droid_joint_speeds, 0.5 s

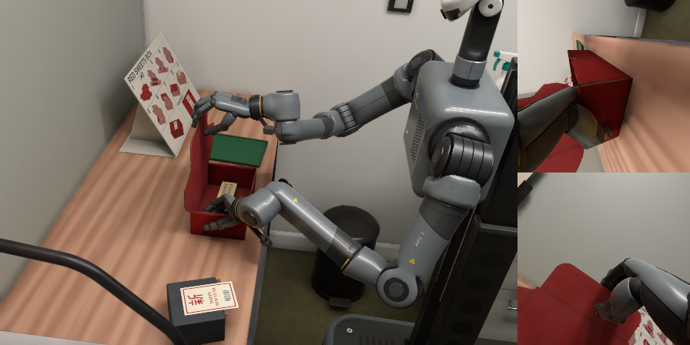R joints 39 21 -45 105 -23 -69 64, 657 0 265, 67 5 -74, 75 0 67, 20, tips 16 28 124, 25 65 125, 6 65 125, -14 67 121. L joints 9 20 -21 108 36 -54 -83, 612 112 37, 77 5 -63, 0 100 9, 3, tips 16 -34 123, 24 -55 124, 6 -53 124, -13 -52 121. Torso joints 661. Base. Camera 389 1146 931, 8 -82 -56, -99 -14 6

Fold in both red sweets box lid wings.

[-0.09, 0.04, -0.05, 0.01, -0.25, 0.15, 0.15, 0.90, 0.002, 0.005, 0.000, 0.001, -0.002, 0.001, 0.000, -0.019, 0.002, 0.001, -0.014, 0.000, 0.00, 0.00, 0.00, 0.00, 0.00, 0.00, 0.00, 1.00, 0.000, 0.000, 0.000, 0.000, 0.000, 0.000, 0.000, 0.000, 0.000, 0.000, 0.000, 0.000, 0.000, 0.000, 0.000, 0.000]
